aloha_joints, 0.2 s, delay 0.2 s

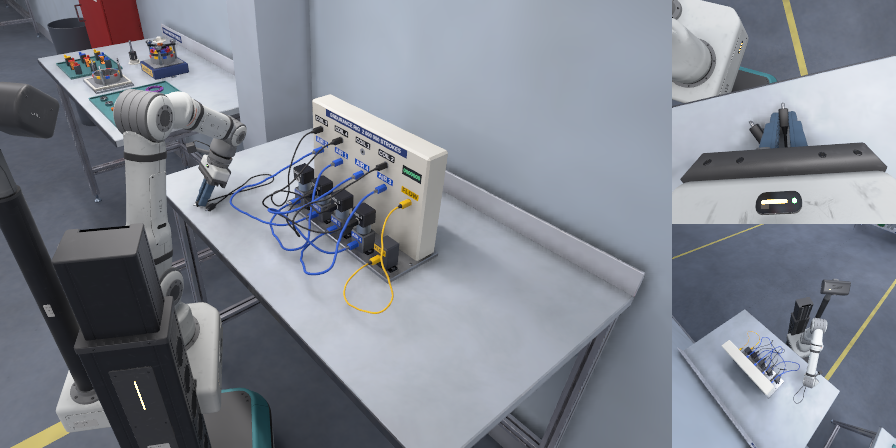R joints 28 10 114 20 79 -146, 406 -96 15, -18 47 -86, 94 35 0, 13. Torso joints 312. Base. Camera -869 -287 811, 80 -13 -58, -16 -99 0
[0.481, 0.182, 1.996, 0.349, 1.387, -2.552, 0.11, 0.312, 0.000, 0.000, 0.000]

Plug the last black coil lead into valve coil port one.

[0.507, 0.141, 1.947, 0.379, 1.448, -2.450, 0.00, 0.312, 0.000, 0.000, 0.000]
